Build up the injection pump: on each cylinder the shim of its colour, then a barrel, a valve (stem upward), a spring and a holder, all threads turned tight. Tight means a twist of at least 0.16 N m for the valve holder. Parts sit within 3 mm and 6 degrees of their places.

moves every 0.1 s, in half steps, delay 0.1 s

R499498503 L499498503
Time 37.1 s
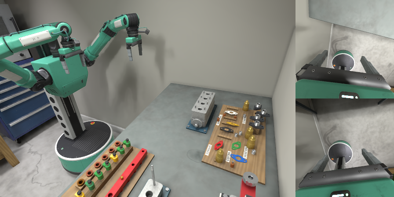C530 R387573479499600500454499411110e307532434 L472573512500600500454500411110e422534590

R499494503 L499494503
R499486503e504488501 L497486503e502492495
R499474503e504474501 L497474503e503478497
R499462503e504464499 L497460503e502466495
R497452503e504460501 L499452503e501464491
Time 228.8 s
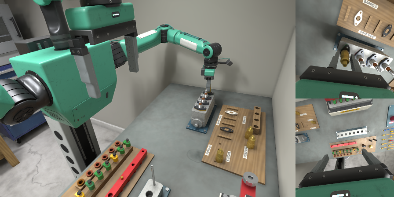C530 R480531324499600500451499413110e399491282 L574613462500600500473500404037e520544537

L496498501500388500500
L497496499500388500500
L497498499500388500500
L497498499499390498500e501492497
L498498501499388498500
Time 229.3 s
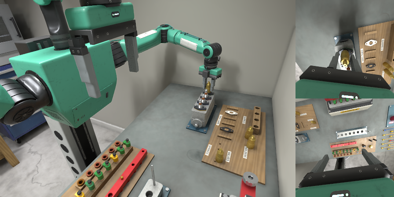C530 R480531324499600500451499413110e399491282 L574613461499600500569501427037e520544537

L497496499500388500500
L496498501500388500500
L497496499500396500500
L497498499500434500500e503494497
hold
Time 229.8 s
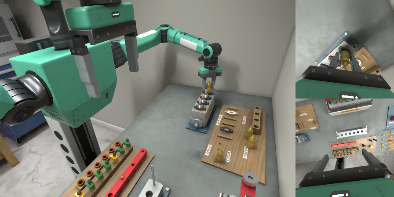C530 R480531324499600500451499413110e399491282 L574613462500600500598500519037e520544537

hold
L496498499500500500482
hold
L498496501
hold
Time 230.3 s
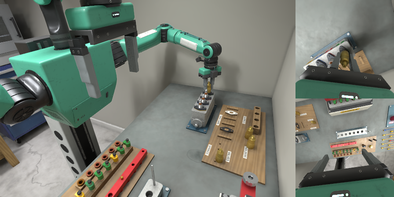C530 R480531324499600500451499413110e399490282 L574613461499600500595501530028e520543537

hold
hold
L497496499499546498500
L497496499499592498500
L496498499500612500500e503500497
L496498499500612500500
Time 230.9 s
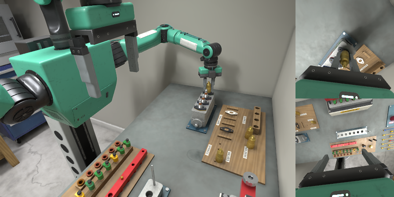C530 R480531324499600500451499413110e399490282 L574613462500600500599500488029e520544537

L496498499500612500500
L496498499500612500500e504496494
L496498499500610500500
L496498499500610500500
L496498499500612500500
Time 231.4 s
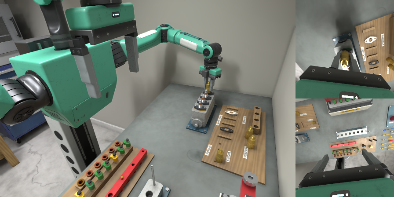C530 R480531324499600500451499413110e399491282 L574613462500600500541500409029e520544537

L494498500501612502500e503496497
L494498500503612501500
L494498500502612499500
L494498500501612502500
L494498502501612502500e504494494
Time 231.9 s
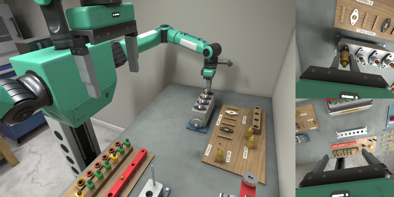C530 R480531324499600500451499413110e399490282 L574613461501600500443500418029e520545537

L494498502501612502500
L494498502500612500500
L494498502502612499500
L496498501503612501500e506498494
L496498501503612501500
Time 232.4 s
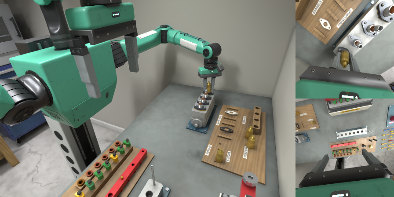C530 R480531324499600500451499413110e399491282 L574614461501600500400501507029e519545537

L496498501501612502500
L496498501500612500500e504496494
L496498501502612499500
L496498501502612499500
L496498501501612502500
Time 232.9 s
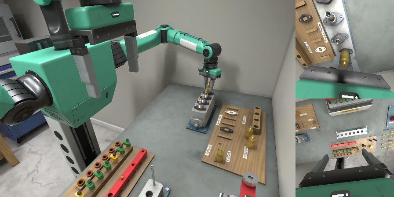C530 R480531324499600500451499413110e399491282 L574614461500600500454500589029e520545537

L497496503501612502500e503498497
L498496501502612499500
L498496501502612499500
L498496501500604500510e503498497
L498496501500566500509
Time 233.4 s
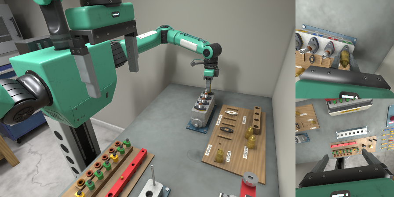C530 R480531324499600500451499413110e399491282 L574614461499600500553500585029e520545537

hold
hold
L497498499500492500500
L497498499500456500500
L496498499499414498500
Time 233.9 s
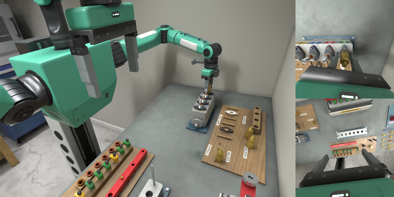C530 R480531324499600500451499413110e399491282 L574614462499600500564500577038e520545537

L496498501499394498500e501496497
L498498501500390500500
L499496498500390500500
L497498499500390500500e503496497
L497498499500390500500
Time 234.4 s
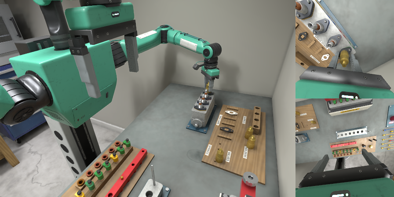C530 R480531324499600500451499413110e399491282 L574614462500600500472500596038e520545537

L497496499500390500500
L496498499500390500500
L497498499500390500500e504494494
L498498501500390500500
L498496501500390500500
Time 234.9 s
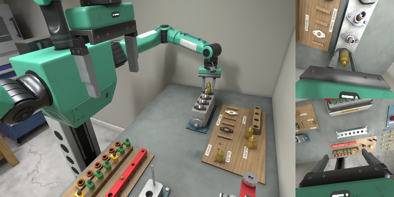C530 R480531324499600500451499413110e399491282 L574614462500600500404500527038e520545537

L496498499500390500500e503498497
L496498499500390500500
L497498499500390500500
L498498501500390500500e504496494
L497496499500390500500
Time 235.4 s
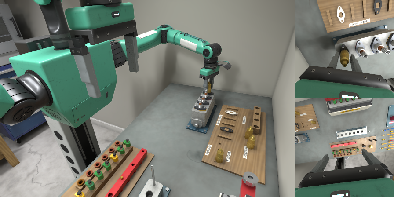C530 R480531324499600500451499413110e399490282 L574614462500600500426500433038e520545537

L497496499500390500500
L497498499500390500500e503496497
L498498501500398500500
L497496499500434500500
hold
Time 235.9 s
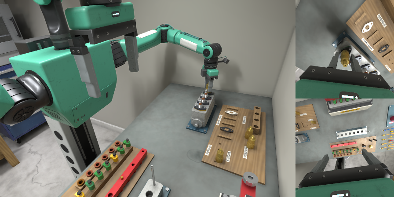C530 R480531324499600500451499413110e399490282 L574614462499600500512500401038e520544537

hold
L497498499499500498482
hold
hold
hold
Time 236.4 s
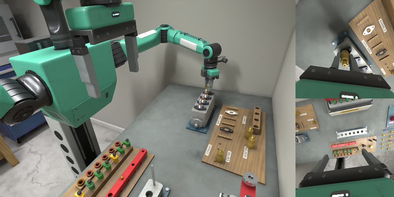C530 R480531324499600500451499413110e399490282 L574614461500600500517500401028e520544537

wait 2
L496498501500544500500
L496498501500590500500
L496498501500608500500e504496494
L498498501502608499500
L498498501502608499500
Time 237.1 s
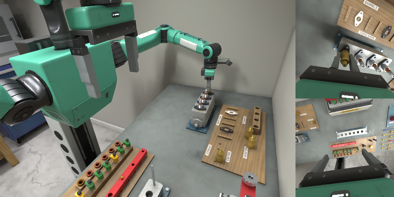C530 R480531324499600500451499413110e399491282 L574614461500600499457499410028e519544537

L498498501500608500500
L496498499500608500500e504494494
L496498499502608499500
L496498499502610499500
L496498499500610500500
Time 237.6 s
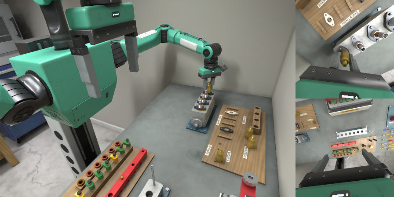C530 R480531324499600500451499413110e399491282 L574614461500600500401500487028e520544537

L496498499500608500500
L496498499500604500500e504494494
L496498499500590500500
L496498499500572500500
L496498499500552500500
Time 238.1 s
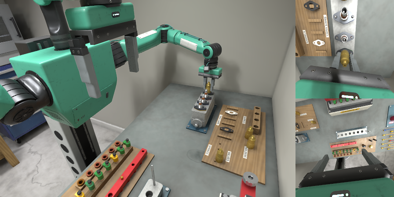C530 R480531324499600500451499413110e399491282 L574614461500600500429500570028e520544537

L496498499500536500500
L496498499500520500500
hold
hold
L496498499500526500500
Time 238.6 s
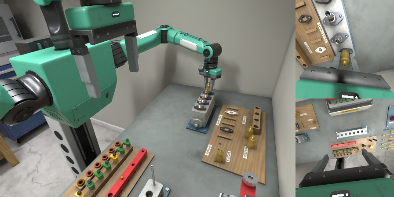C530 R480531324499600500451499413110e399491282 L574614461500600500447500585028e520545537

L496498499500546500500
L496498501500536500500
hold
hold
hold
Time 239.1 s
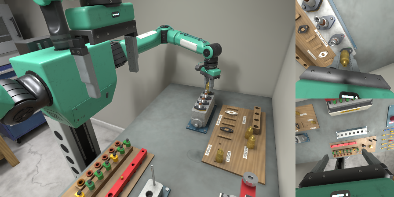C530 R480531324499600500451499413110e399491282 L574614461500600499467500594028e520545537

L496498499502502499512
hold
hold
hold
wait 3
L496486501
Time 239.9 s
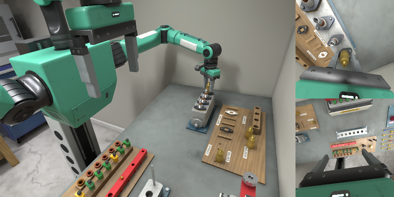C530 R480531324499600500451499413110e399491282 L574614461500600500467500595040e520545537

L496472501
L497450499e498484501
L499434496e502480495
L503436486502494499500e509478488
L509454471502486499500
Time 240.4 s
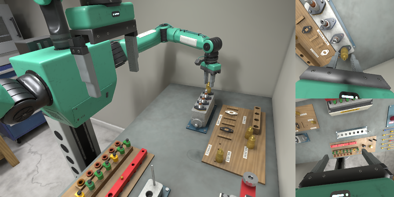C530 R480531324499600500451499413110e399490282 L574605461500600500467500595040e519543537

L520480444500472500500
L529504421500460500500
L532524407500454500500
L535532402500452500500e558480407
L535536404499450498500
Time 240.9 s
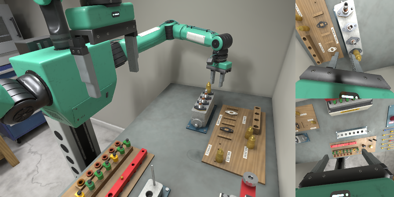C530 R480531324499600500451499413110e399491282 L580602446500600501443499582040e529538524

L535536404499450498500
L536536406499450498500
L536536406499452498500e540506394
L535536404499452498500e535512392
L536534406499452498500e529518392
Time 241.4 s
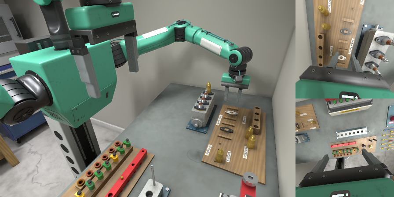C530 R480531324499600500451499413110e399491282 L590612420499600501412499548040e542537497

L535536409499452498500e523526392
L533534414499454498500e516526392
L526532431499464498500
L518524451499474498500
L508520476497486499500
